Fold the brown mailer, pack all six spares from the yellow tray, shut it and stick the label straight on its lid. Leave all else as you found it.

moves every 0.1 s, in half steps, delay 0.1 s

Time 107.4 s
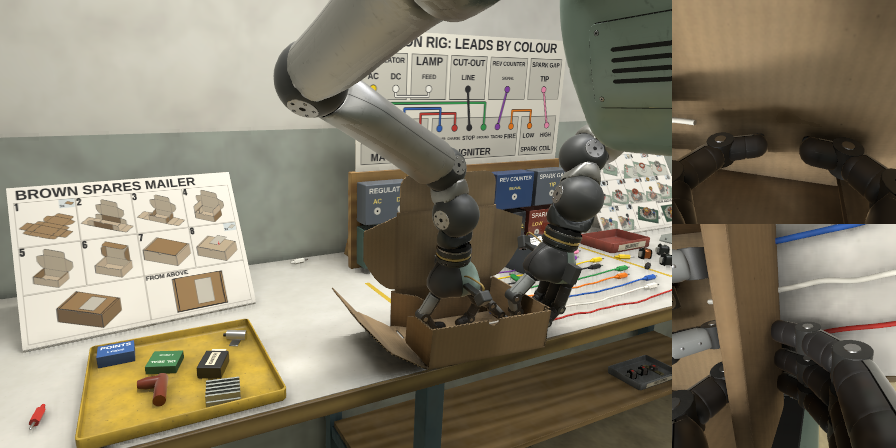C515 R590598449477597508593519533009t500472643i523500646m500499646r477499645e664484467 L555605449505599516405510470021t500520628i523399630m500481630r477397629e495494409

Lt500504505
hold
R497496497502500496500 Lt500504505i500495495
R497496497504500491500
R494496498504498486500 L502506496i500494494
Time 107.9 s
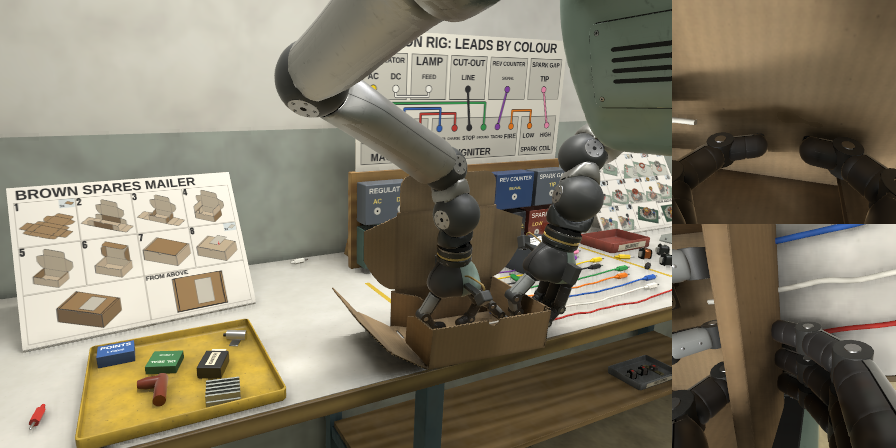C515 R590598449478597509593518533009t500473643i523500646m500500646r477499646e663485468 L555605449505599516405510470021t500520629i523399630m500481630r477397629e495494409

R494498498504498485500 Lt500505504
R496500498505500483500 Lt500505504i500495495
R496500498507500483500 Li500494495
R496502498505500483500
R496504498505500483500 Lt500505504
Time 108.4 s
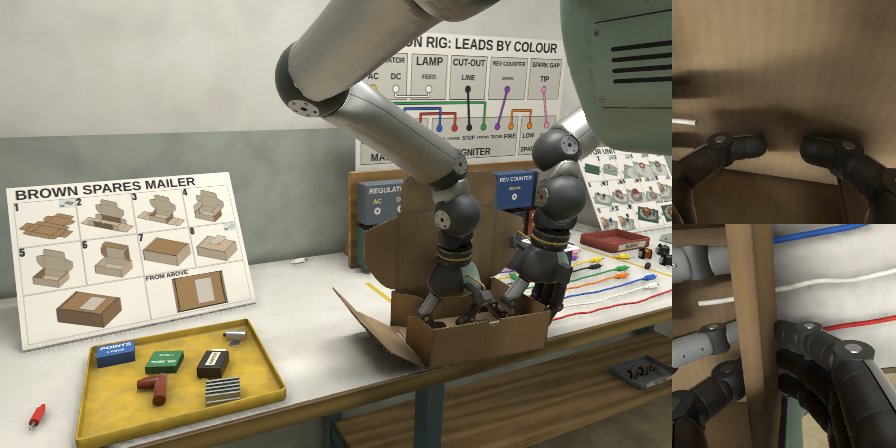C515 R589598449492599513594503533008t500474642i523501646m500500646r477499646e649484469 L555605449505599516405510470021t500520629i523398629m500481630r477397629e495494409

R498506499505500487500
R498508499503500493500
Rt500518493i500487494m500489494r500492496 L501508498t500506504
hold
R500510500
